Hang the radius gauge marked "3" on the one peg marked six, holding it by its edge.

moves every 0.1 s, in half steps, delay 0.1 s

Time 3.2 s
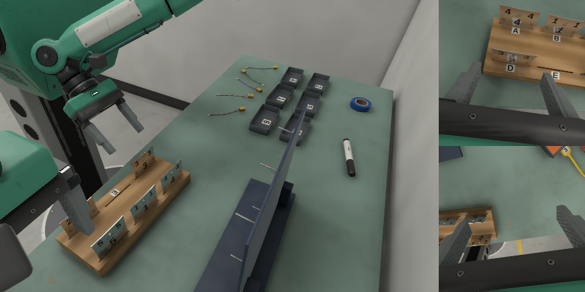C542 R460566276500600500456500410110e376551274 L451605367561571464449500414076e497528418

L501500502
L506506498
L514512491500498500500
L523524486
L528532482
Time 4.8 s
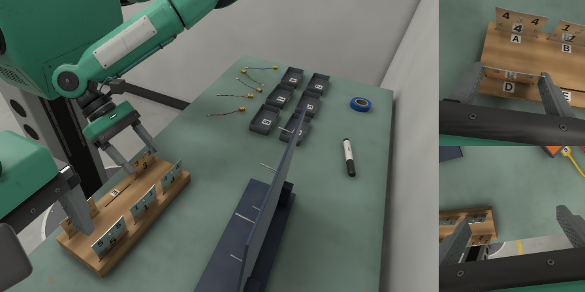C542 R460566276500600500456500410110e376551274 L460615361561571465450500413070e499533420

hold
hold
hold
L499498503499500498494
hold
hold
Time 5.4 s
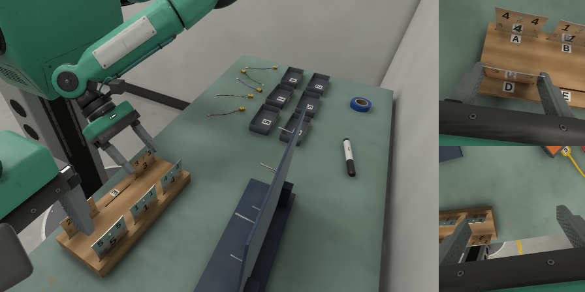C542 R460566276500600500456500410110e376551274 L460615361562570465450500413068e499533419

L499486503
L499470503
L503450501
L508434497
L523424486
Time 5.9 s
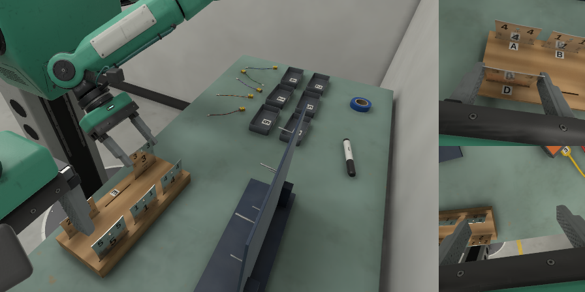C542 R460566276500600500456500410110e376551274 L461607361562571465450500413068e500529421

L542424473498498501500
L560442459498494501500
L574468450500490500500
L581492446500488500500
L584506443498490501500
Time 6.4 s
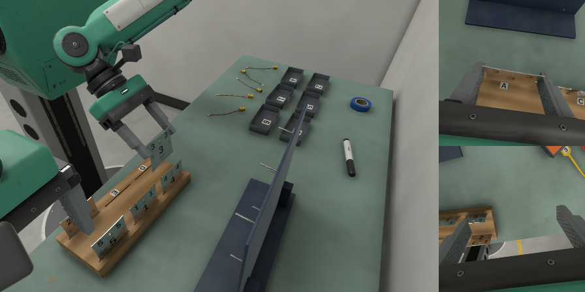C542 R460566276500600500456500410110e376551274 L475593350563571468455500411068e503520429

L584518443498494501500
L582526443
L582532443
L578532444
L574530450
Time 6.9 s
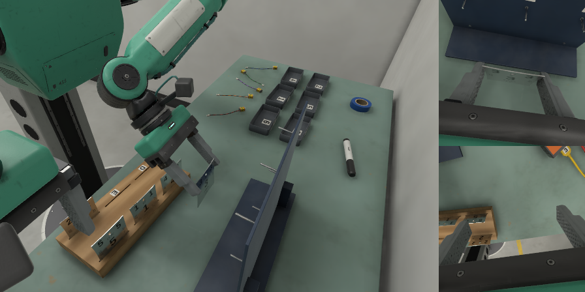C542 R460566276500600500456500410110e376551274 L498600334564571471459500409068e505527428

L566524457
L547514472
L530506484
L513502494
hold
